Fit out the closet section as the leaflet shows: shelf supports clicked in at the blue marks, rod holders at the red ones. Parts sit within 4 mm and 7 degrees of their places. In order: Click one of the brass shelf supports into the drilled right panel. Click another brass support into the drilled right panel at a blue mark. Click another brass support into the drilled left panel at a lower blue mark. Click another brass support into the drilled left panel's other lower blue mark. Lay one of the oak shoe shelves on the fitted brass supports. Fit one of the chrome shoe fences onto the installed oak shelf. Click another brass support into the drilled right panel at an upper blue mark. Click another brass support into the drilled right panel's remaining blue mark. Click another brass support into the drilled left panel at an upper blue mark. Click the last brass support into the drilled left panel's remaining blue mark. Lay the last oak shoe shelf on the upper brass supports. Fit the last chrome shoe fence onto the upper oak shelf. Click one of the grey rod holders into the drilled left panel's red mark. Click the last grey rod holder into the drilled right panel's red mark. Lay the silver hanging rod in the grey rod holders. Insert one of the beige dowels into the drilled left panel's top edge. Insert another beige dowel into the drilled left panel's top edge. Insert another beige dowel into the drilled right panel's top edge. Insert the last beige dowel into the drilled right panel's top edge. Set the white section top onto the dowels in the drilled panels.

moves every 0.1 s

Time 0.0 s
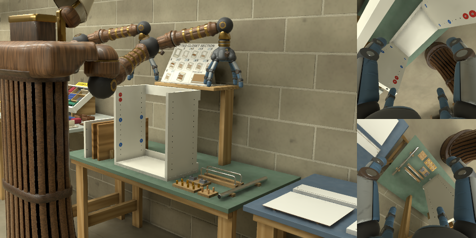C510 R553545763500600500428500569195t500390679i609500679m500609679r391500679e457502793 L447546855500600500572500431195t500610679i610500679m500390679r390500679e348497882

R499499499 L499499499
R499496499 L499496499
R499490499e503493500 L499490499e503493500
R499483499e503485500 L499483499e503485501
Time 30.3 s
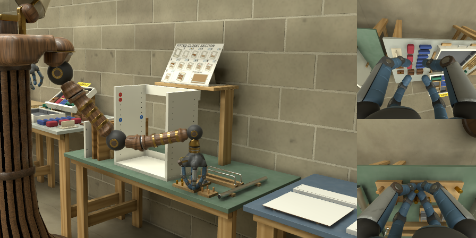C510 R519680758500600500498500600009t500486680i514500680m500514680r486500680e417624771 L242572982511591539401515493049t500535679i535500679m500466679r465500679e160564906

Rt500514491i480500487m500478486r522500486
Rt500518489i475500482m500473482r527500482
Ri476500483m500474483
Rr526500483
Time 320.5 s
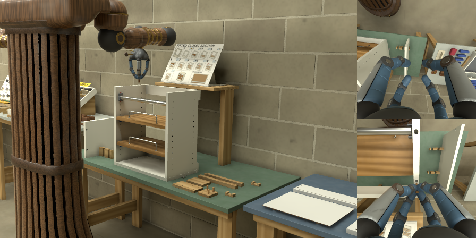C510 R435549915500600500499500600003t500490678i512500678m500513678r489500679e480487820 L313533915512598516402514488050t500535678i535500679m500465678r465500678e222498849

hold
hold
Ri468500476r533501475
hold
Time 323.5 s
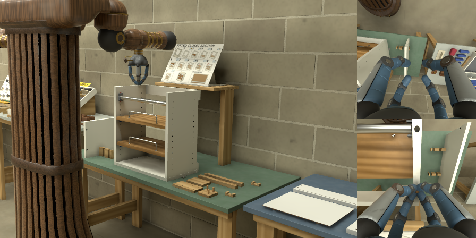C510 R434559914500600500498500600003t500490679i512500678m500513678r489500679e481493820 L312534915512598516402514488050t500535678i535500679m500465678r465500678e222498849

Rt500499500i501500500m500501500r499500500
R500498498t500499500i501500500m500501500r499500500
R500494498t500499499i501500499m500501499r499500499e495495504
R501488498t500498499i502500499m500502499r499500499e496492503
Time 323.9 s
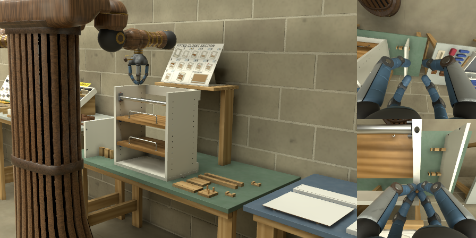C510 R434557914501600500498500600008t500488679i514500678m500515678r486500679e481492820 L312534915512598516402514488050t500535678i535500679m500465678r465500678e222498849

R503477495t500493499i506500499m500506499r494500499e500488499
R506471488t500489500i510500501m500510501r489500500e506486495
R516472472t500492500i507500501m500507501r491500500e521490485
R527477457t500496501m500503501r495500501e536491472
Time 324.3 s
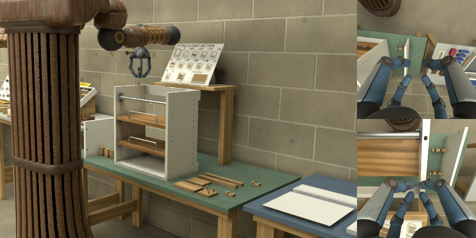C510 R439546906501600500498500600026t500478678i523500679m500524679r477500678e487486815 L312534915512598516402514488050t500535678i535500679m500465678r465500678e222498849

R532488447m500499500e542497464
R532495444m500499500e542501459
R530499443e539503457
R529500443e534504458
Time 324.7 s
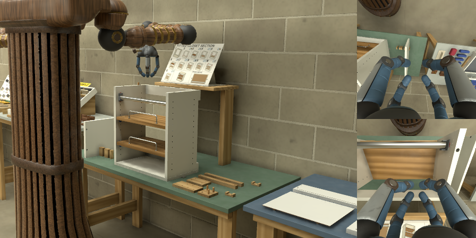C510 R451544884501600502498498600026t500477679i523500679m500523679r477500679e506485796 L313534915512598516402514488050t500535678i535500679m500465678r465500678e222498849

R528501444e532505455
R528502443e530505452
R529502442e527504450
R530502442e524505448
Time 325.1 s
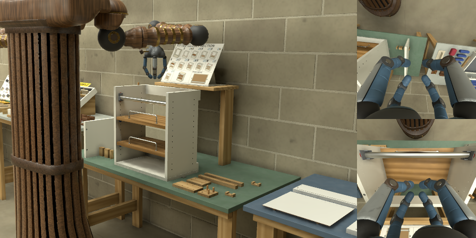C510 R465544857501600501498499600026t500477679i523500679m500523679r477500679e521487772 L312534915512598516402514488050t500535678i535500679m500465678r465500678e222498849

R530503443e521506446
R529504443e518508444
R529504443e515508441
R529505443e511507439
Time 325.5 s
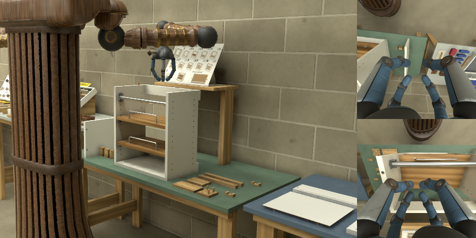C510 R478546832501600501498499600026t500477679i523500679m500523679r477500679e529490745 L313534915512598516402514488050t500535678i535500679m500465678r465500678e222498849

R529507443e507510438
R526507447e503510441
R516504467
R506502488
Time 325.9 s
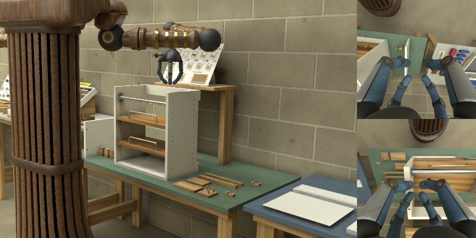C510 R486548814500600501498499600026t500477679i523500679m500523679r477500679e530494721 L313533914512598516402514488050t500535678i535500679m500465678r465500678e222498849

hold
R499500501
hold
hold
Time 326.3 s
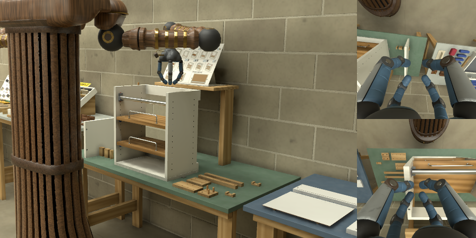C510 R486549815500600500498500600026t500477679i523500679m500523679r477500679e530493721 L313534915512598516402514488050t500535678i535500679m500465678r465500678e222498849

hold
hold
hold
hold
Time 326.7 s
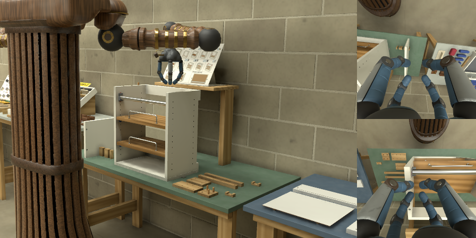C510 R486549814500600500498500600026t500477679i523500679m500523679r477500679e530493721 L313534915512598516402514488050t500535678i535500679m500465678r465500678e222498849

R512505475
R525511451
R529515442e488515431
R529519444e484514434
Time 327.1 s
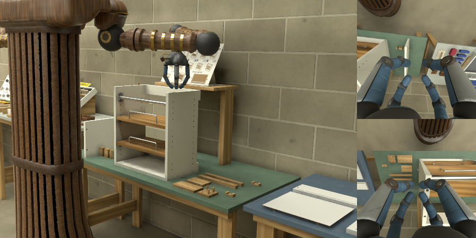C510 R496554795500600500498500600026t500477679i523500679m500523679r477500679e527498699 L313533915512598516402514488050t500535678i535500679m500465678r465500678e222498849

R528523448e480516439
R527527452e476517445
R525532456
R524539460
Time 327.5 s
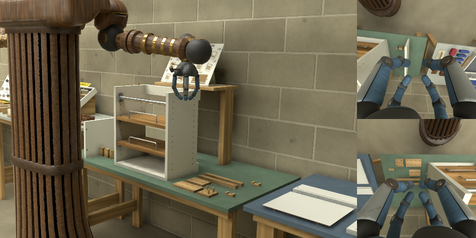C510 R507565776500600501498499600026t500477679i523500679m500523679r477500679e516507672 L313533915512598516402514488050t500535678i535500679m500465678r465500678e222498849

R522545465
R520549469499501499500
R518553475e481521482
R516555480499500500500e484521487
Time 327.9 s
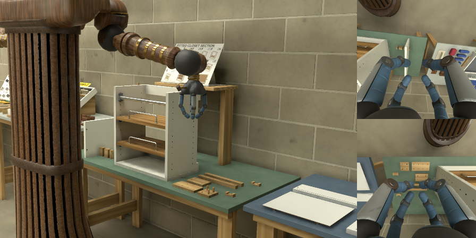C510 R517591761499600500499500600026t500477679i523500679m500523679r477500679e504518659 L313533915512598516402514488050t500535678i535500679m500465678r465500678e222498849

R517557483e486522491
R517558485
R516558487
R516558489
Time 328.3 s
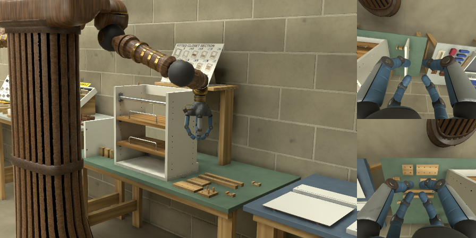C510 R524617755498600499498501600026t500477679i523500679m500523679r477500679e498529656 L313534915512598516402514488050t500535678i535500679m500465678r465500678e222498849

R517558492
R517559496
R517559499e499524515
R517559502e500524518
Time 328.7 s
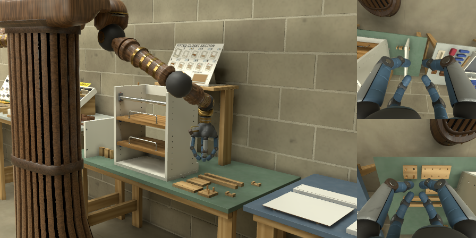C510 R532643753498600499498501600026t500477679i523500679m500523679r477500679e496540661 L313533915512598516402514488050t500535678i535500679m500465678r465500678e222498849

R516557503501500498500e499525519
R513552502
R509540501
R505527501
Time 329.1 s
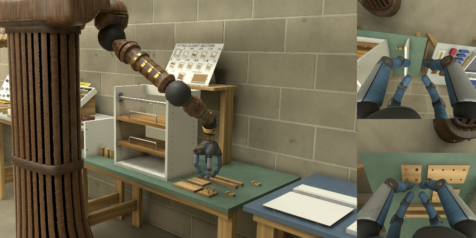C510 R537664754499600500498500600026t500477679i523500679m500523679r477500679e495550668 L313533915512598516402514488050t500535678i535500679m500465678r465500678e222498849

R502514501
R500505500
hold
hold
hold
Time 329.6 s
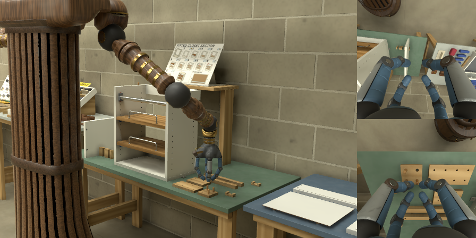C510 R537667754500600500498500600026t500477679i523500679m500523679r477500679e495552670 L313534915512598516402514488050t500535678i535500679m500465678r465500678e222498849

hold
R500500500
R500500501
hold
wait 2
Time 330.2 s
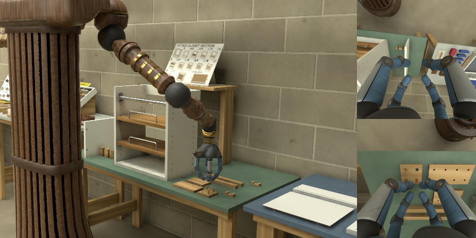C510 R538667755500600500498500600026t500477679i523500679m500523679r477500679e495552670 L313534915512598516402514488050t500535678i535500679m500465678r465500678e222498849

R499511500
R498522501
R498525500
R499521500501500500500
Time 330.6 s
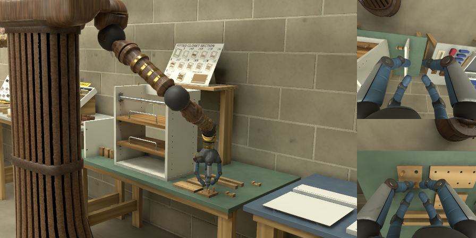C510 R537675755500600500498500600026t500477679i523500679m500523679r477500679e494556673 L313534915512598516402514488050t500535678i535500679m500465678r465500678e222498849

R499512499
R499503499
hold
hold
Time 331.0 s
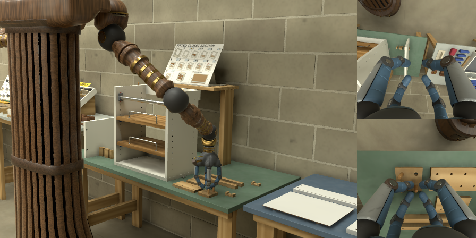C510 R537678755500600500498500600026t500477679i523500679m500523679r477500679e493558674 L313533915512598516402514488050t500535678i535500679m500465678r465500678e222498849

Rt500503500i497500500m500498500r503500500
Rt500506500i495500500m500496500r505500500
Rm500495500r506500500
Rt500506500i495500500m500495500r506500500
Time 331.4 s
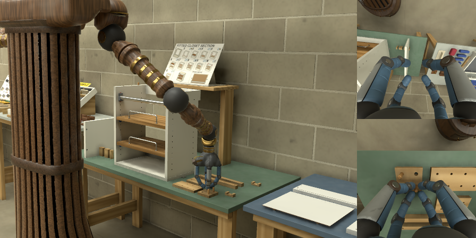C510 R537678755500600500498500600018t500482679i519500679m500520679r481500679e493558674 L313534915512598516402514488050t500535678i535500679m500465678r465500678e222498849

Rt500506500i495500500m500495500r506500500
Rt500506500i495500500m500495500r506500500
Rt500506500i494500500m500495500r507500500
Ri494500499m500494499r507500499
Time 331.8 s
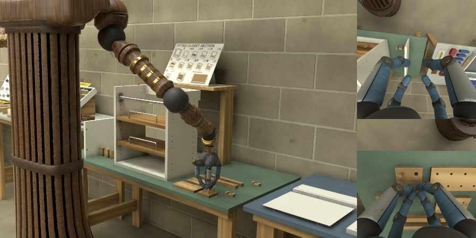C510 R537678755500600500498500600007t500489680i514500680m500515680r487500681e493558674 L313534915512598516402514488050t500535678i535500679m500465678r465500678e222498849

Rt500501499i496500499m500499499r502500498
Rt500511493i486499491m500486491r516500490
Rt500520487i474500482m500474482r528500481
Rt500522485i470500478m500470479r532500477
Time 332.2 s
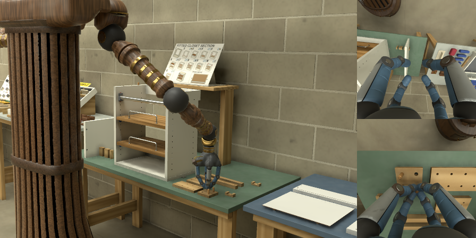C510 R537678755500600500498500600004t500490679i511500679m500513679r488500679e493558674 L313534915512598516402514488050t500535678i535500679m500465678r465500678e222498849

Rt500518489i476500484m500475484r527500482
Rr526500483
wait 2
R500490500
R500481500
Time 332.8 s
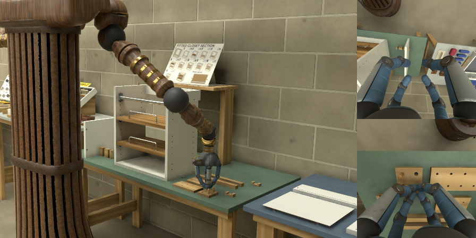C510 R537676755500600500498500600003t500490679i511501679m500513679r488500679e493557673 L313534915512598516402514488050t500535678i535500679m500465678r465500678e222498849

R499476499
R498474500t500520487i473499481m500472481r529500479e506487493
R495466505t500518488i475499482m500473482r528500481e508484494
R491457512t500521487i472499480m500470480r531500479e510483496
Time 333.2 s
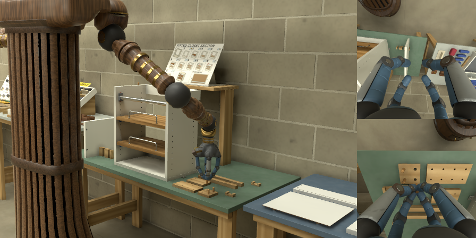C510 R536664756500600501498499600003t500490679i511501678m500513679r489500679e495551669 L313533915512598516402514488050t500535678i535500679m500465678r465500678e222498849

R487451517499500501500t500518489i475500483m500474483r528500482
R484447521t500521486i472500480m500471480r531500478
R483445522499500501500t500523484i469500477m500468477r534500475
R484445522t500524483i467499475m500466475r535500473
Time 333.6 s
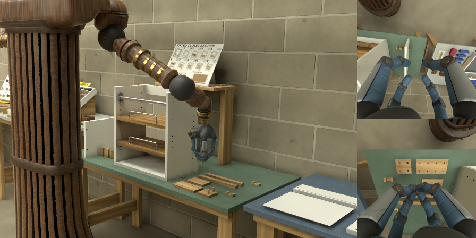C510 R530640765500600499499501600003t500491679i511501678m500513678r489500679e500544669 L313534915512598516402514488050t500535678i535500679m500465678r465500678e222498849

R485445520499500501500t500524484
R487444518e519477511
R488443517499499501500e519476511
R489441515e518477513
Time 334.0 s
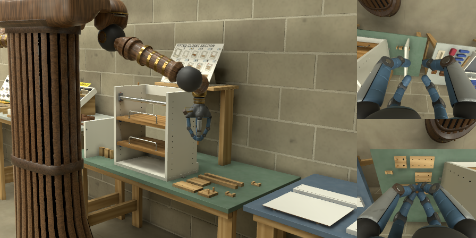C510 R524615774500600498498502600003t500491679i511501678m500513678r489500679e507534672 L313534915512598516402514488050t500535678i535500679m500465678r465500678e222498849

R490441514499500500500e518476514
R491441512e517474515
R492440511499500500500e517472516
R492440512e517472519
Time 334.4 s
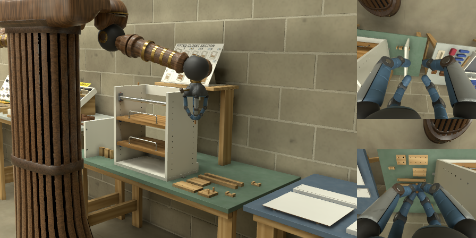C510 R520589779501600497498503600003t500491679i511501678m500513678r489500679e515523677 L313534915512598516402514488050t500535678i535500679m500465678r465500678e222498849

R488442515499500500500e518471523
R483445519e518471529
R477450525499499500500e519472536
R472456530
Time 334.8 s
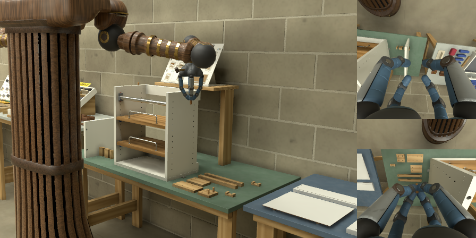C510 R513564788502600496498504600003t500491679i511501678m500513678r489500679e523510689 L313533915512598516402514488050t500535678i535500679m500465678r465500678e222498849

R466463535
R463469538
R460476540e512482558
R458481541e508484562
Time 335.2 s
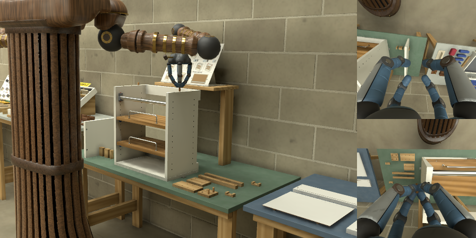C510 R497550805503600495498505600003t500491679i511501678m500513678r489500679e529501712 L313534915512598516402514488050t500535678i535500679m500465678r465500678e222498849

R457486541e504487562
R457490541501500501500e500490561
R456494541e496494562
R456496541502500501500e491496562
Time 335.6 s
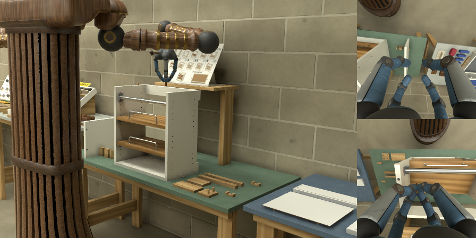C510 R478546824502600495498505600003t500491679i511501678m500513678r489500679e530496740 L312534915512598516402514488050t500535678i535500679m500465678r465500678e222498849

R456497541e488496560
R457499540e485495558
R456500540e481498558
R456498541502500501500e477496556
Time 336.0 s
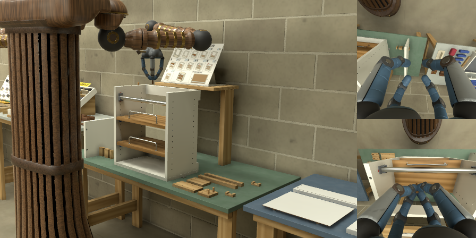C510 R458545844502600496498504600003t500491679i511501678m500513678r489500679e523493768 L312534915512598516402514488050t500535678i535500679m500465678r465500678e222498849

R457499540e475490552
R457500540502500501500e473477547
R457500540e470482546
R457500540502500501500e466496547
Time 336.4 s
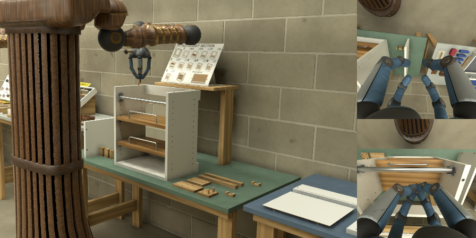C510 R439545863501600497498503600003t500491679i511501678m500513678r489500679e510485791 L312534915512598516402514488050t500535678i535500679m500465678r465500678e222498849

R456500541e464501545
R457503540502501501500e461500542
R459504538
R463505534503500500500
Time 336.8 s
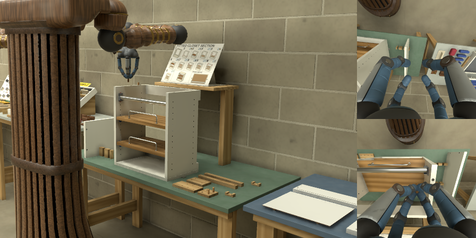C510 R419546882500600497499503600003t500491679i511501678m500513678r489500679e493485810 L312534915512598516402514488050t500535678i535500679m500465678r465500678e222498849

R473507524
R484509513
R494506505t500523484i468500476m499466476e492501506
Rt500521486i470500479m499469479r532500477e497498502
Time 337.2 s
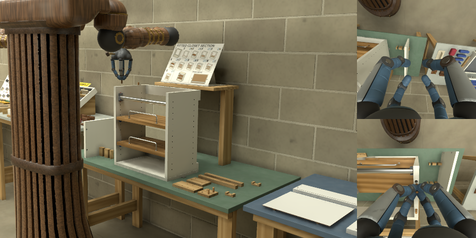C510 R410550890501600499499501600003t500491679i511501678m500513678r489500679e485487817 L312534915512598516402514488050t500535678i535500679m500465678r465500678e222498849

Rt500522485i469500477m499468477r534500475
Rt500517489i476500484m499474483r527500482
Rm499475484r526500483
hold
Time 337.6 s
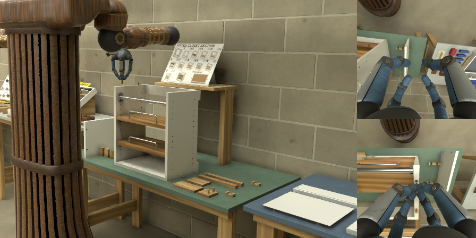C510 R411549890501600500499500600003t500491679i511501678m500513679r489500679e485486817 L313534915512598516402514488050t500535678i535500679m500465678r465500678e222498849

hold
hold
hold
R501499497
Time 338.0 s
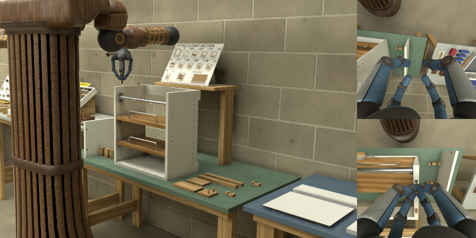C510 R411550890501600500499500600003t500491679i511501678m500513679r489500679e485486817 L312534915512598516402514488050t500535678i535500679m500465678r465500678e222498849

hold
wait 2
R500500497
R499502496
R499504495500500501500
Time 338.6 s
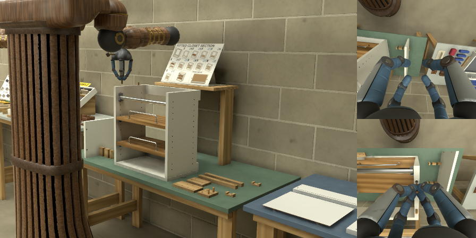C510 R411550889501600500499500600003t500491679i511501678m500513679r489500679e485487817 L312534915512598516402514488050t500535678i535500679m500465678r465500678e222498849

R499504496
R500504497
R500505498
R500505498
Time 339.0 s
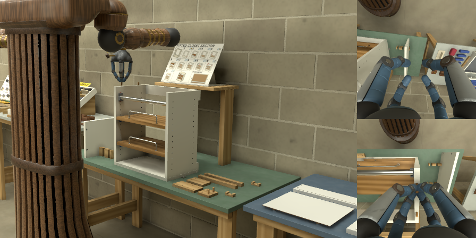C510 R410553889500600500499500600003t500491679i511501678m500513679r489500679e486489816 L312534915512598516402514488050t500535678i535500679m500465678r465500678e222498849

R500504498
R501504498
R501506498t499518489i475500483m499473482r528500480
R500506498t499517490i477500485m499475484r527500482
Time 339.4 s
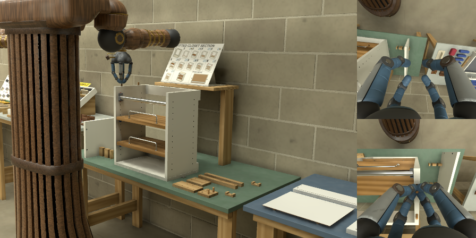C510 R410555889500600500499500600003t500491679i511501678m500513679r489500679e486490816 L312534915512598516402514488050t500535678i535500679m500465678r465500678e222498849

R500505498
R500504498
R500504498
R500505498
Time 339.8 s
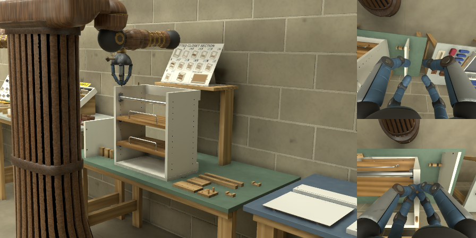C510 R410557889500600500499500600003t500490679i511501679m500513679r489500679e486492816 L312534915512598516402514488050t500535678i535500679m500465678r465500678e222498849

R501504498
hold
R500500498t499518488i475500483m499473482r528500480
Rt499520486i472500480m499470479r531500477
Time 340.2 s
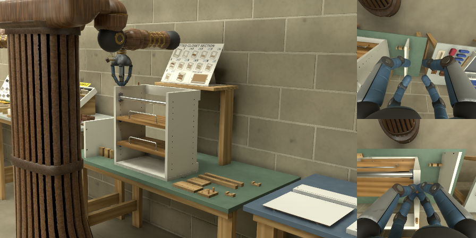C510 R410558889500600500499500600003t500491679i511501679m500513679r489500679e486492816 L312534915512598516402514488050t500535678i535500679m500465678r465500678e222498849

Rt499523484i469500477m499467476r534500474
Rt500518489i475500483m499473483r528500481
Rt500506497i491500495m500490495r510500495
R500499498t500499500i501500500m500501500r499500500
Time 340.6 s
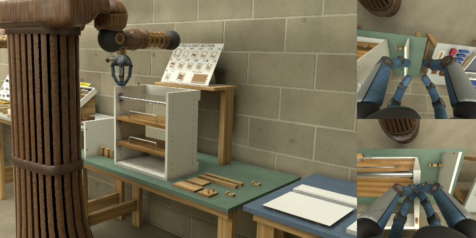C510 R410558889500600500499500600005t500490679i512501679m500514679r488500680e486492816 L312534915512598516402514488050t500535678i535500679m500465678r465500678e222498849

Rt500499500i501500500m500501500r499500500
R501498498t500499499i501500499m500502499r498500499
R501494498t500498499i501500499m500502499r498500499
R501488498t500493499i505500499m500505499r494500499e497491502
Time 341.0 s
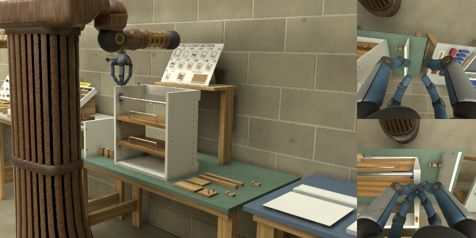C510 R410557889500600500499500600010t500487679i514501678m500517678r486500679e486492816 L313534915512598516402514488050t500535678i535500679m500465678r465500678e222498849

R502479496t500488500i511500500m500510500r490500500e499486500
R507473490t500491500i508499500m500507500r492500500e504486496
R520476476501500500500i504499501m500503501e520488483
R532482463
